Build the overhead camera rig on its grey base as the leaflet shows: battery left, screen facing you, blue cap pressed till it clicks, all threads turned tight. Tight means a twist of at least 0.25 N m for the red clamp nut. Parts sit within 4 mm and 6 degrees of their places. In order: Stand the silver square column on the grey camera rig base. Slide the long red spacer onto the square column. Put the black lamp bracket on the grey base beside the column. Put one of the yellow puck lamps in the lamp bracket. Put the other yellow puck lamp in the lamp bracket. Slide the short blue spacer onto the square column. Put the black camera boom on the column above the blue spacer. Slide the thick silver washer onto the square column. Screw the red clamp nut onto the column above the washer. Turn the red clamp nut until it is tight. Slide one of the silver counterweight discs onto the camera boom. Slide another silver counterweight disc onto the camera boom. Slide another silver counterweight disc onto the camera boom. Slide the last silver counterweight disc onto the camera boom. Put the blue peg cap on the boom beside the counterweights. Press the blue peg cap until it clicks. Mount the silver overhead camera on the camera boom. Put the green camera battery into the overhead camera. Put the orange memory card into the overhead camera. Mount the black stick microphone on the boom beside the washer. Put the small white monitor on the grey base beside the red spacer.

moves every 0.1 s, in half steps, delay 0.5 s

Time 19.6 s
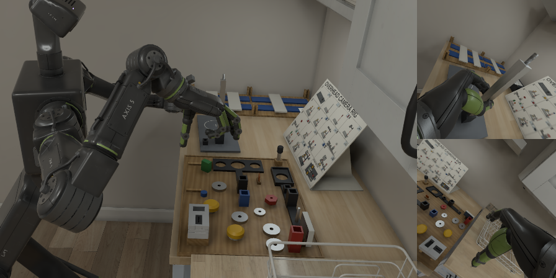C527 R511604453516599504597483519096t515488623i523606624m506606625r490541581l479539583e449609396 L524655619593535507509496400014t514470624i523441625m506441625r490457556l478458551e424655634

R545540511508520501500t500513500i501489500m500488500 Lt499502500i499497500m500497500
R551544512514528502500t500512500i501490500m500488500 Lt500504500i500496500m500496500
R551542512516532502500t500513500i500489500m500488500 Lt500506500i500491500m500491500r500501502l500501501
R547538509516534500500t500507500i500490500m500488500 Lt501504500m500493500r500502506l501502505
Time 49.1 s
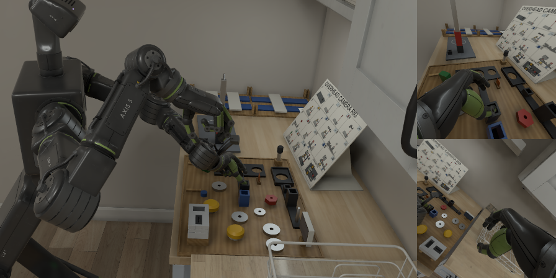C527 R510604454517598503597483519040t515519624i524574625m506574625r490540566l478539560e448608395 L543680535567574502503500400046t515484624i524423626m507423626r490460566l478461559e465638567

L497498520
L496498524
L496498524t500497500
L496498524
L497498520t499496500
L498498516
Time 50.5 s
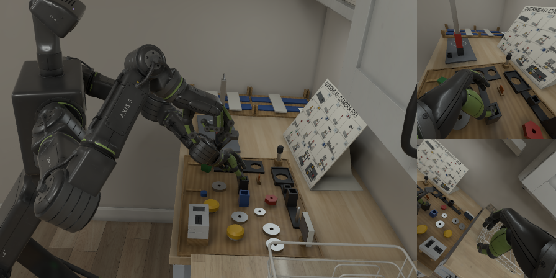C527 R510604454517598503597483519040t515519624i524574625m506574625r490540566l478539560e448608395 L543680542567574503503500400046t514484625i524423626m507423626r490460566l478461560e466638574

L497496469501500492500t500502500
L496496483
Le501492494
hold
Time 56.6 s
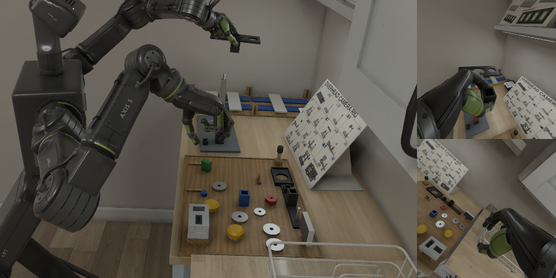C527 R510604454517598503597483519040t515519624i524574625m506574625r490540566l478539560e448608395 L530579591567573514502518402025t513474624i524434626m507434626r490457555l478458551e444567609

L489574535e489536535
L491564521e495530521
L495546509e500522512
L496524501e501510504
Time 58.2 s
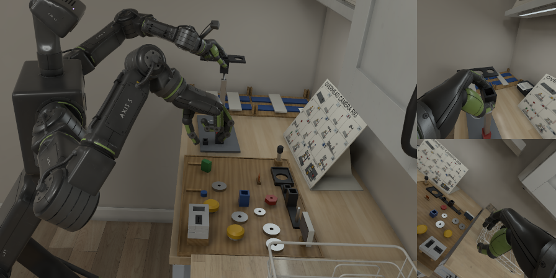C527 R510604454517598503597482519040t515519624i524574625m506574625r490540566l478539560e448608395 L524609619566573519504521402025t516474624i524433626m507435626r490457555l478458551e434582632

L496506501
L496508501
L496508501
L496508501
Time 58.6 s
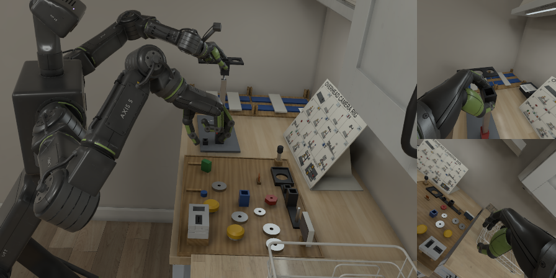C527 R511604454517598503597483519040t515519624i524574625m506574625r490540566l478539560e448608395 L525611619566572522510520403025t515474624i524433626m507435626r490457555l478458551e437583631

L498508502
L498508502
L496506501
L496506501
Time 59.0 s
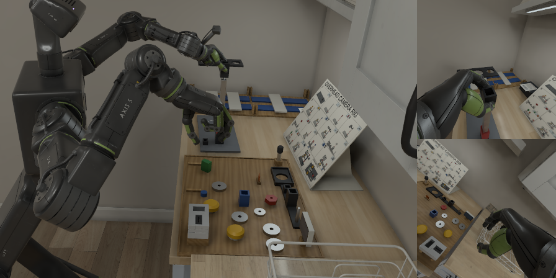C527 R510604454517598503597483519040t515519624i524574625m506574625r490540566l478539560e448608395 L525614619566572522510520403025t515474624i524433626m507435626r490457555l478458551e437584631

L496508501
hold
L496500499
hold
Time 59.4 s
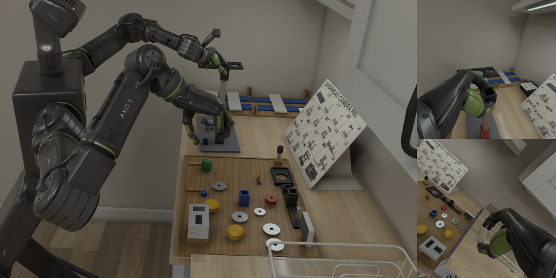C527 R510604454517598503597483519040t515519624i524574625m506574625r490540566l478539560e448608395 L525616619566572522510520403025t515474624i524433626m507435626r490457555l478458551e437585632

hold
L496514501e502502500
L498534502e506510501
L498550502e508520503
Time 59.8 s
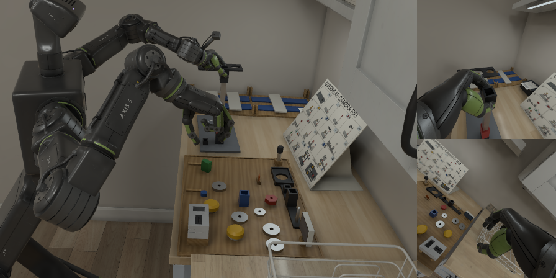C527 R510604454517598503597483519040t515519624i524574625m506574625r490540566l478539560e448608395 L525617619566572522510520403025t515474624i524433626m507435626r490457555l478458551e438586632

L498554502t498470490e510524501
L496558501e510526501
L496556499e510526501
L496558499e512528500
L498556500e512528500
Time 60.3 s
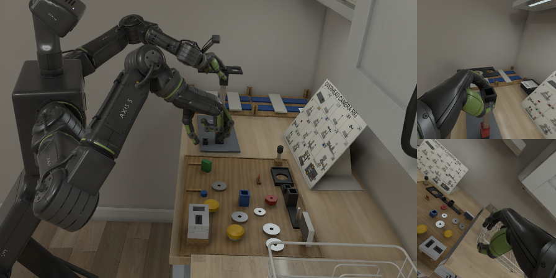C527 R510603454517598503597482519040t515519624i524574625m506574625r490540566l478539560e448608395 L525622619566572522510520403025t515474624i524433626m507435626r490457555l478458551e438587632

L498556502e512528498
L498554502e513526496
L498548500e508524499
L496538499e509520497
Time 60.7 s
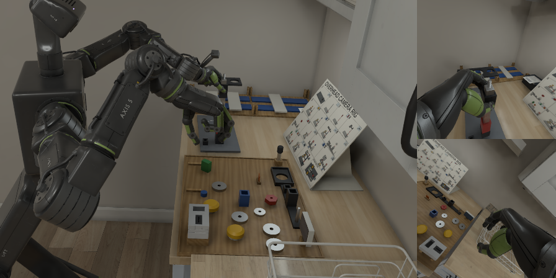C527 R510604454517598503597483519040t515519624i524574625m506574625r490540566l478539560e448608395 L525635619566572522510520403025t515474624i524433626m507435626r490457555l478458551e440593633

L496524499e507512497
L498510500e505504497
L498500502502500500500
hold
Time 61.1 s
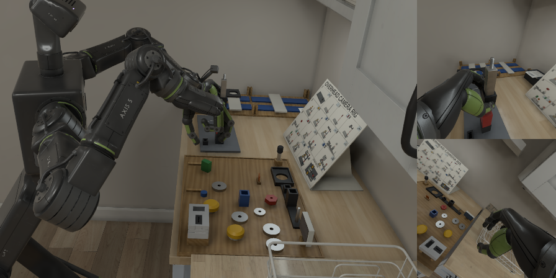C527 R510604454517598503597483519040t515519624i524574625m506574625r490540566l478539560e448608395 L525648619566572522510520403025t515474624i524433626m507435626r490457555l478458551e443599632

hold
hold
L498498502500500500500t499484496i499509497m499508497
Lt499500500i500501500m500501500
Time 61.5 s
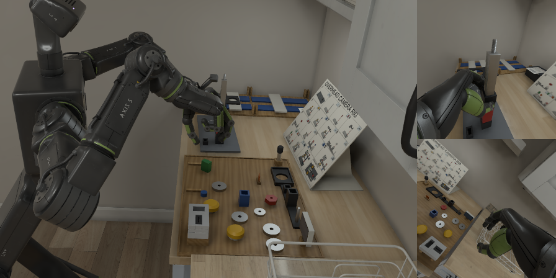C527 R510604454517598503597483519040t515519624i524574625m506574625r490540566l478539560e448608395 L525654618566572522510520403025t515474624i524433626m507435626r490457555l478458551e444602632

Lt500502500i500498500m500498500
Lt500504500i500496500m501496500
Lt500507499i500493499m500491499r500501502l500501501
Lt500505500i500494499m500492499r501504504l501503503
Lt500502500i500497499m500496499r500501505l500501504
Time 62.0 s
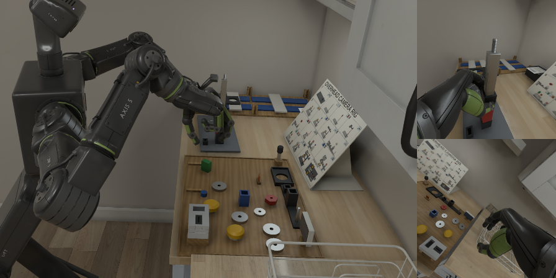C527 R510604454517598503597483519040t515519624i524574625m506574625r490540566l478539560e448608395 L525654619566572521510519402025t515475624i524433626m506435626r490457555l478458551e444602632

L496500501i500501500r500501503l500500504
L486488498i500501500m500501500r500499505l501501504
L469468493t500499500l501501504
L455454479500502500500t500511500i500489500m500489500l501501503
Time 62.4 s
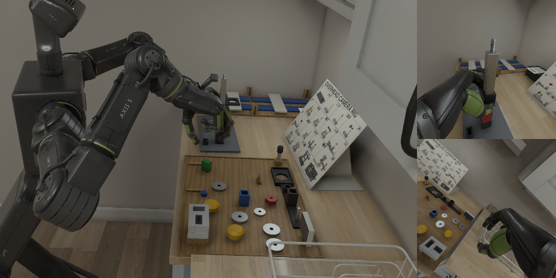C527 R510604454517598503597483519040t515519624i524574625m506574625r490540566l478539560e448608395 L525654619566572521510520402036t515479624i524428626m507429626r490457556l478458551e444602632

L450452458498504502500r500500502e490470502
L459464439497512506500l500500501e501472490
L477486422499524510500i500497500r500501501e513480482
L490504416498530514500r500501501
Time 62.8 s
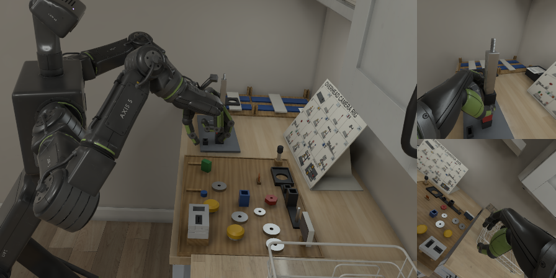C527 R511604454517598503597483519040t515519624i524574625m506574625r490540566l478539560e448608395 L524653618566572522510520403041t515481624i524426625m507425625r490459562l478460556e444602632

L496508420498534514500
L496508429498534514500
L496510433500534514500e513492484
L498510435500534514500e513490484
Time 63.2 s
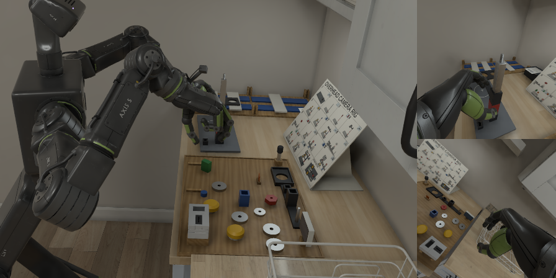C527 R510603454517598503597482519040t515519624i524574625m506574625r490540566l478539560e448608395 L515644609566573518505519402061t515491624i524415625m507415625r490459565l479461559e441596633

L499508437502534514500
L501510441502534514500
L503512442502534514500
L502510444504534513500
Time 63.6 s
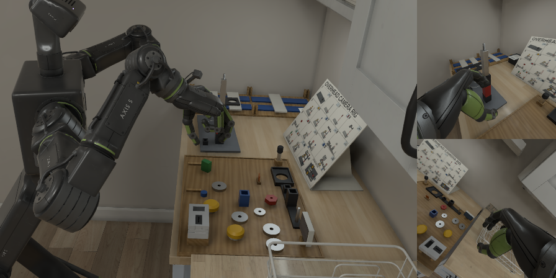C527 R511604453517598503597483519040t515519624i524574625m506574625r490540566l478539560e448608395 L514646591560580502480517404063t515492624i524414625m507414625r490460566l479461559e445595629

L500510443504534513500e513490480
L500512443506532513500
L502510446506532513500
L500512443506534513500
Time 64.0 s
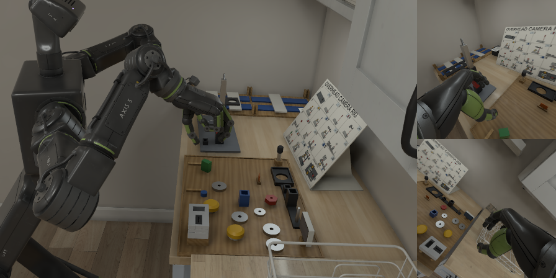C527 R510604453517598503597482519040t515519624i524574625m506574625r490540566l478539560e448608395 L514649577550586489455515412063t515492624i524414625m507414625r490460566l479461559e447594626

L502512444508534511500
L502514444509534509500
L502514444509534509500e521500465
L501514441511532510500e522496461
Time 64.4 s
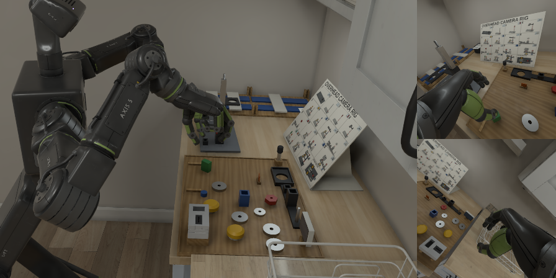C527 R510604454517598503597483519040t515519624i524574625m506574625r490540566l478539560e448608395 L515652564537591482433513427063t515492624i524414625m507414625r490460566l479461559e451593621

L501514441511532508500e522498459
L501516439511534508500e523504457
L501518437511534508500e523506453
L502520436511532506500e524510449
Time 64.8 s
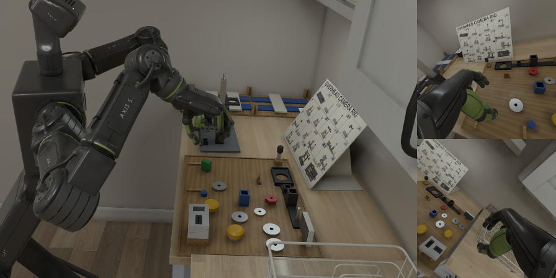C527 R510604454517598503597483519040t515519624i524574625m506574625r490540566l478539560e448608395 L515656551523595480416509447063t515492624i524414625m507414625r490460566l479461559e455593616

L502520434513532506500e522508445
L502524430514534504500e524514437
L503528426514534504500e522520435
L501534425512532502500e523548439
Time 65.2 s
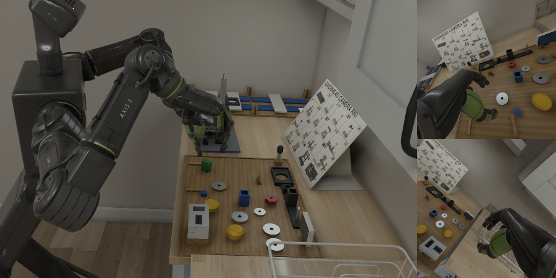C527 R510604453517598503597482519040t515519624i524574625m506574625r490540566l478539560e448608395 L516660538512598484405506471063t515492624i524414625m507414625r490460566l479461559e460593607

L501538425510528501500e520568446
L500542443506518501500e515572456
L501542468502508498500e508566475
L498532490500502498500e505552491
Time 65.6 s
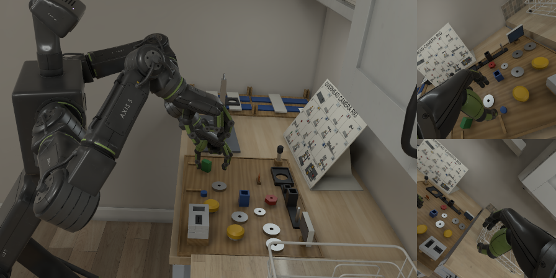C527 R510604454517598503597483519040t515519624i524574625m506574625r490540566l478539560e448608395 L517665523504600492400503496063t515492624i524414625m507414625r490460566l479461559e465595595

hold
L498502502
hold
hold
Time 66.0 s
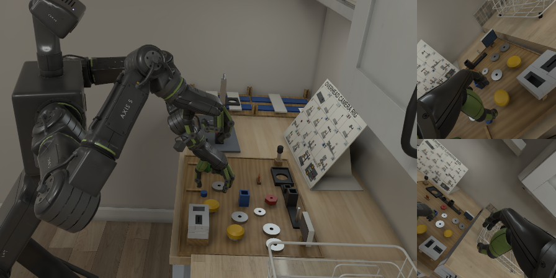C527 R511604453517598503597483519040t515519624i524574625m506574625r490540566l478539560e449608395 L517674508500600500401500516063t515492624i524414625m507414625r490460566l479461559e469607583

hold
L500510500e501520496
Re498502500 L502524500e498544498
L500532500e496556497
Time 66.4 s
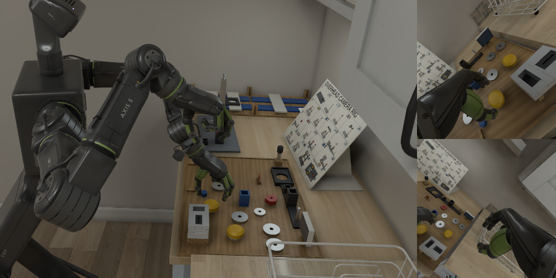C527 R510604454517598503597482519040t515519624i524574625m506574625r490540566l478539560e448608395 L518678506501600500402501517063t515492624i524414625m507414625r490460566l479461559e469614582

L500528500e494548499
L498530502e494544497
L498520500500500500500e494532499
hold
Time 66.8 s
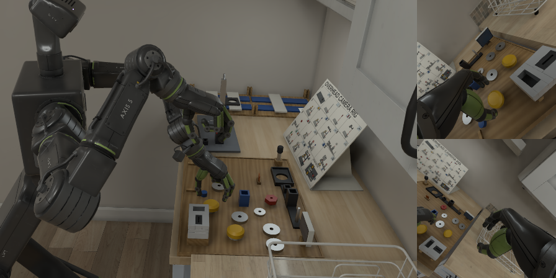C527 R510604453517598503597482519040t515519624i524574625m506574625r490540566l478539560e449608396 L518679506501600500402501517063t515492624i524414625m507414625r490460566l479461559e469615582

L498500502
L498498502
L498498502t500487500i500512500m499512500
hold
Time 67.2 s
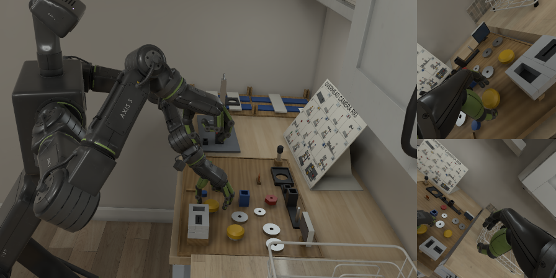C527 R511604454517598503597483519040t515519624i524574625m506574625r490540566l478539560e448608395 L518687506501600500402501517063t515492624i524414625m507414625r490460566l479461559e468626582

Lt500488500i500512500m500512500
Lt501497500i500501500m500501500
Lt501485497i499505499m500505498r500500497l500500498
Lt502474494i498510498m500510497l501500497
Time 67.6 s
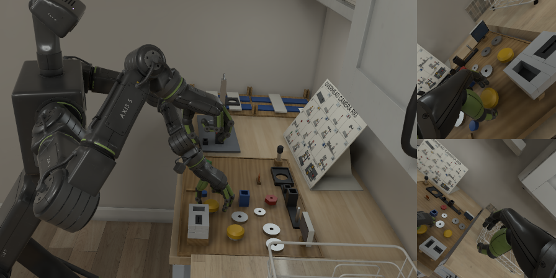C527 R510604453517598503597483519040t515519624i524574625m506574625r490540566l478539560e448608395 L518688506501600500402500517063t515492624i524414625m507414625r490460566l479461559e468628582

L498492502t502473493i498513497m500512496r500500497
L498480502t502472493i498517497m500516496r500500497l501499497e500502500
L498466502r500500497e500504500
L496458501i499516497r500500497l500500498e500500502
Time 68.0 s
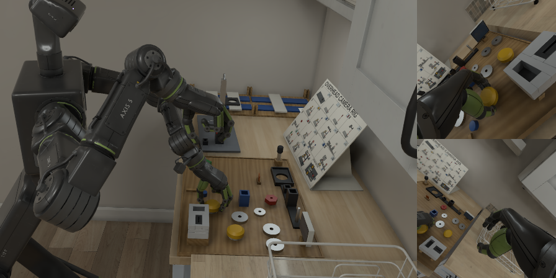C527 R510604454517598503597483519040t515519624i524574625m506574625r490540566l478539560e448608395 L518688506501600500402500517045t515484625i524425626m506424626r490460566l479461559e468628582

L498456502t502471492r500500497l500500498
L498462502
L498474502r500499498l500499498
L498488502
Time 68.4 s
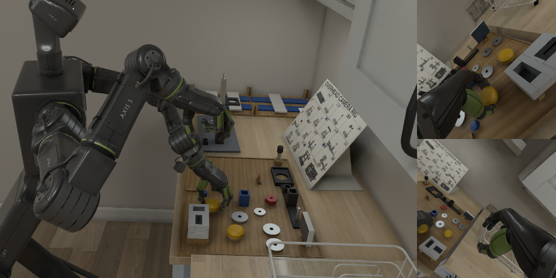C527 R510604453517598503597483519040t515519624i524574625m506574625r490540566l478539560e448608395 L518686506501600500402501517042t515481624i524424625m506424625r490460562l479460556e468628582

hold
Lm499515495r499499499l500499499
hold
L501486508
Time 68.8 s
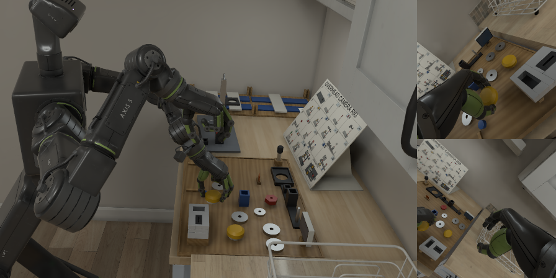C527 R510604454517598503597482519040t515519624i524574625m506574625r490540566l478539560e448608395 L518677505501600500402501517042t515482624i525425626m507424625r490460558l479460553e468626583

L509466522r500499499
L518448541500496500500
L529440563500490500500
L535440580500484500500
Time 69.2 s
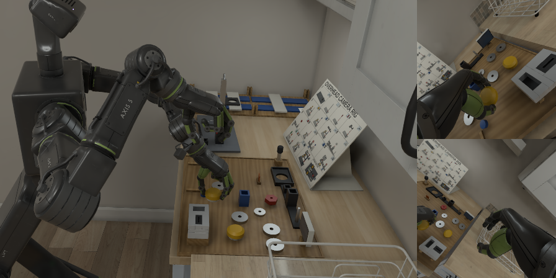C527 R510604454517598503597483519040t515519624i524574625m506574625r490540566l478539560e448608395 L518677505501600500402500517042t515482624i524425626m506424625r490459557l478459552e468626583

L536444586500480500500e494466540
L533448588500478500500e492466539
L533450590500476498500e490470539
L531454592502476498500
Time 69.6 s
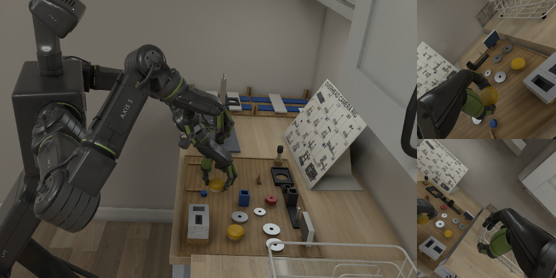C527 R510604453517598504597483519040t515519624i524574625m506574625r490540566l478539560e448608395 L522669512500600500401500515042t515482624i524425626m506424625r490458556l478458551e468623586

L529456593502474500500
L526458597500474500500
L526460599500474498500
L523464601502472498500
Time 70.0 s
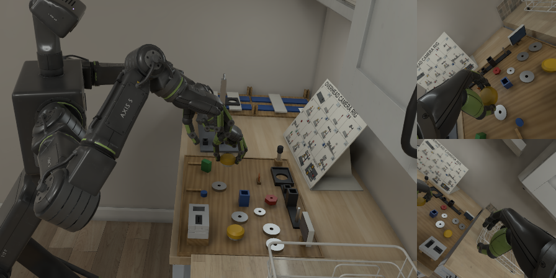C527 R510604454517598503597483519040t515519624i524574625m506574625r490540566l478539560e448608395 L530658530501600500400501500042t515482624i524425626m506424625r490458556l478458551e467616596

L521468600502470500500e489478523
L519470602500470500500e486480524
L517472602500470498500e484484526
L513478603502470498500
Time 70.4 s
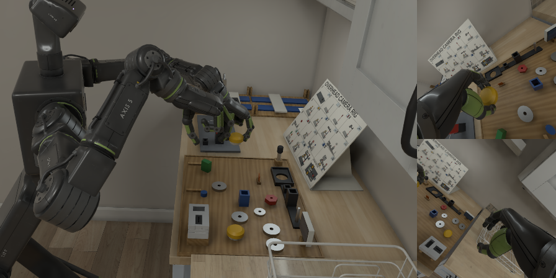C527 R510604454517598503597483519040t515519624i524574625m506574625r490540566l478539560e448608395 L537648554501600501402501478042t515482624i524425626m506424625r490458556l478458551e463611607

L510478607502470500500
L508482606502470500500
L506486606502472498500
L504490608500472498500
